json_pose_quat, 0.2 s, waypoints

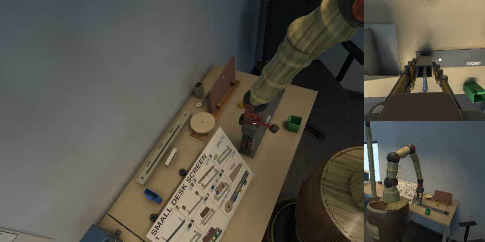R 443 -79 73, 1 0 -100, 1 -100 0, 41. Base. Camera 306 396 929, 43 -42 -80, -83 -52 -18
{"arm": {"position": [0.443, -0.079, 0.073], "rotation": [0.002, 1.000, 0.004, 0.007], "gripper": 0.041}, "base": [0.000, 0.000, 0.000]}

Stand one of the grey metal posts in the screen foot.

{"arm": {"position": [0.442, -0.078, 0.071], "rotation": [-0.002, 1.000, 0.003, 0.007], "gripper": 0.062}, "base": [0.000, -0.001, 0.000]}
